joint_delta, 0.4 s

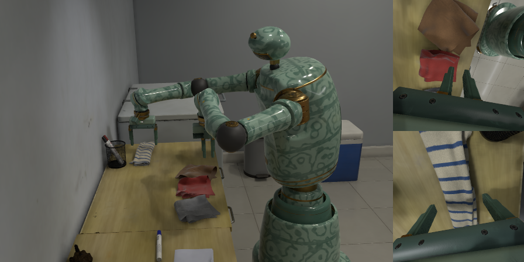R joints 98 15 -81 46 114 -110 -21, 687 -178 804, -1 -2 -100, 100 -5 -1, 98. L joints 100 45 -79 130 133 -121 36, 414 160 871, -1 0 -100, -100 0 1, 20. Torso joints 184. Base. Camera 501 1654 1482, -3 -94 -33, -100 4 -3

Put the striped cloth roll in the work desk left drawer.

R499505502505500503501503 B500500500
